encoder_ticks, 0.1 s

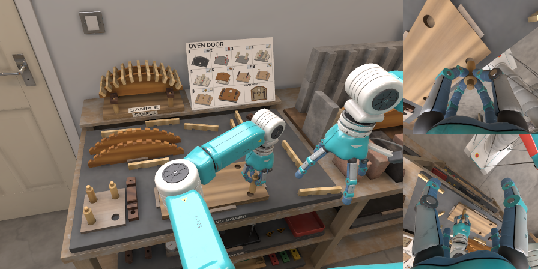R joints 117 28 -68 90 116 -97 0, 354 22 1112, 0 0 -100, 0 100 0, 126, tips 0 -73 123, 72 0 123, 0 72 123, -72 0 123. L joints 79 35 -60 82 -98 98 -18, 516 125 910, 0 0 -100, 19 -98 0, 15, tips 0 13 122, 14 0 122, 0 -15 122, -14 0 122. Torso joints 391. Base. Camera -22 353 1551, 76 -8 -64, -8 -100 3
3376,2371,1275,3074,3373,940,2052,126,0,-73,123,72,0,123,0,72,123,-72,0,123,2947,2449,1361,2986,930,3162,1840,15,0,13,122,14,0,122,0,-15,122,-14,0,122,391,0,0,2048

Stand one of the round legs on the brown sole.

3376,2371,1275,3073,3373,940,2051,126,0,-73,123,72,0,123,0,72,123,-72,0,123,2943,2450,1359,2986,927,3157,1838,0,0,-14,100,-24,0,87,0,23,87,24,0,87,391,0,0,2048
